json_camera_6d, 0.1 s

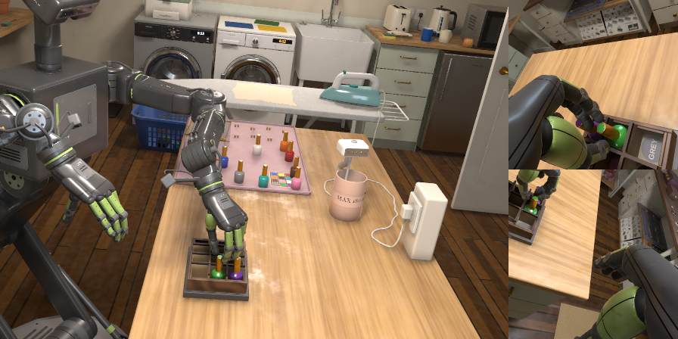R -309 106 1070, -10 91 41, 97 19 -18, 96, tips 15 -12 123, 21 106 124, 4 106 125, -13 107 122, -28 104 102. L -74 187 1239, -7 93 37, -71 -31 63, 20, tips 15 -29 125, 23 -65 125, 6 -64 125, -10 -40 66, -21 -40 59. Base. Camera 1626, 11 -91 -41
{"right": {"position": [-0.309, 0.106, 1.070], "rotation": [0.237, -0.381, 0.894, 0.966, 0.189, -0.176], "gripper": 0.096, "thumb": [0.015, -0.012, 0.123], "index": [0.021, 0.106, 0.124], "middle": [0.004, 0.106, 0.125], "ring": [-0.013, 0.107, 0.122], "little": [-0.028, 0.104, 0.102]}, "left": {"position": [-0.074, 0.187, 1.239], "rotation": [-0.699, 0.223, -0.680, -0.712, -0.306, 0.631], "gripper": 0.020, "thumb": [0.015, -0.029, 0.125], "index": [0.023, -0.065, 0.125], "middle": [0.006, -0.064, 0.125], "ring": [-0.010, -0.040, 0.066], "little": [-0.021, -0.040, 0.059]}, "base": [0.000, 0.000, 0.000]}

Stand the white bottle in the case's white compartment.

{"right": {"position": [-0.309, 0.106, 1.070], "rotation": [0.237, -0.380, 0.894, 0.966, 0.189, -0.176], "gripper": 0.096, "thumb": [0.015, -0.012, 0.123], "index": [0.021, 0.106, 0.124], "middle": [0.004, 0.106, 0.125], "ring": [-0.013, 0.107, 0.122], "little": [-0.028, 0.104, 0.102]}, "left": {"position": [-0.071, 0.167, 1.245], "rotation": [-0.693, 0.227, -0.685, -0.718, -0.307, 0.625], "gripper": 0.020, "thumb": [0.015, -0.029, 0.124], "index": [0.023, -0.064, 0.125], "middle": [0.006, -0.064, 0.125], "ring": [-0.010, -0.040, 0.065], "little": [-0.021, -0.040, 0.059]}, "base": [0.000, 0.000, 0.000]}
